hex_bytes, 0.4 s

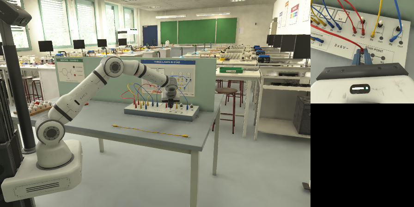R 90 435 1389, 2 77 64, 100 0 -4, 10. Base. Camera 525, -1 29 96, 100 3 0

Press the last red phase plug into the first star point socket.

7F57FE8207F48257F5FFA800800800
